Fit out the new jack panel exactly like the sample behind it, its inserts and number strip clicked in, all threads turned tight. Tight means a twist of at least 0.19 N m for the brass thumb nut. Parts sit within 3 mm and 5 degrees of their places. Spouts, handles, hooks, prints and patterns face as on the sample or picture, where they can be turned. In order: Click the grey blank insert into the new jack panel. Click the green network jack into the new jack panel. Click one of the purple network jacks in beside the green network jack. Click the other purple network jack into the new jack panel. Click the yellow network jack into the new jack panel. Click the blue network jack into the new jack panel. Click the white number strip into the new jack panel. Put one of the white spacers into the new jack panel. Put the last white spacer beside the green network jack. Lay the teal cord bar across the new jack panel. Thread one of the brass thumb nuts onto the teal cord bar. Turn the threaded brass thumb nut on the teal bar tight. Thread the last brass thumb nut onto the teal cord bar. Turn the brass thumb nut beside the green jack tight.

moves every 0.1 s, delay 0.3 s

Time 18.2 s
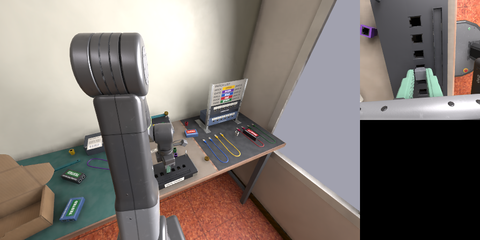C535 R483653362500600500540500408021e473517312

R500503501
R500501501500500500500
R499501501
R498502500
R499502499
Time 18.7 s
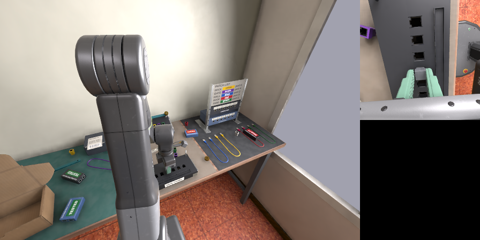C535 R484655362500600500540500409021e473517315

R499502498
R501502498
R502501499
R501501501
R500501501
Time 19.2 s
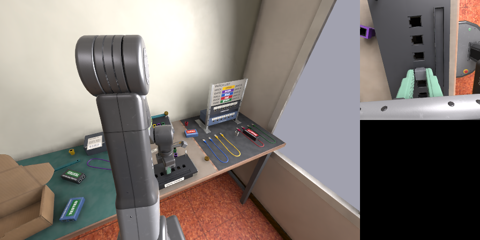C535 R484655362500600500540500409021e473518315

hold
R500500500
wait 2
R500502499
R500504499
R500505500
